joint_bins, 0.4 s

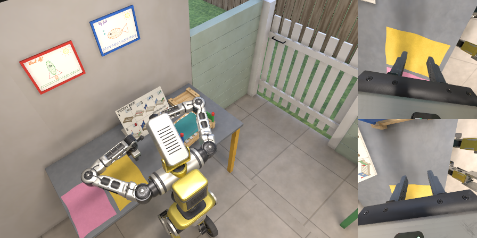R joints 110 30 -97 110 105 -87 156, 389 -76 248, 5 0 -100, -98 -21 -4, 46. L joints 102 41 -86 124 93 -94 -6, 374 123 247, 19 0 -98, -98 -3 -19, 46. Torso joints 399. Base. Camera -584 335 1606, 57 -34 -75, -59 -81 -7

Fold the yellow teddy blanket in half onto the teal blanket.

119 75 128 83 126 133 143 107 124 175 120 117 133 129 67 108 128 128 128 128
